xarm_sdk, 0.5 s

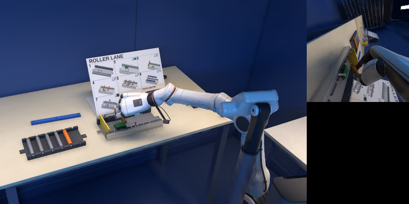R 578 478 72, 60 33 -73, -30 94 17, 3, tips 16 49 176, 23 82 177, 9 64 89, -14 61 80, -31 60 72. Base. Camera -768 633 1054, 81 -19 -55, -18 -98 7
arm.set_servo_cartesian([578.0, 477.9, 71.5, 166.8, 41.1, -171.1])
arm.set_gripper_position(18)
arm.move_thumb(16.5, 48.5, 175.7)
arm.move_index(23.2, 81.6, 177.1)
arm.move_middle(9.3, 63.7, 89.1)
arm.move_ring(-14.3, 61.4, 79.6)
arm.move_little(-31.2, 59.6, 72.5)
base.move(0.0, 0.0, 0.0)

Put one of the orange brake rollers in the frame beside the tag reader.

arm.set_servo_cartesian([573.1, 477.9, 54.2, 164.4, 38.7, -177.7])
arm.set_gripper_position(3)
arm.move_thumb(18.1, 57.4, 173.6)
arm.move_index(24.3, 73.5, 174.4)
arm.move_middle(9.3, 63.7, 88.9)
arm.move_ring(-14.5, 61.8, 79.1)
arm.move_little(-30.3, 58.6, 73.0)
base.move(0.0, 0.1, 0.0)
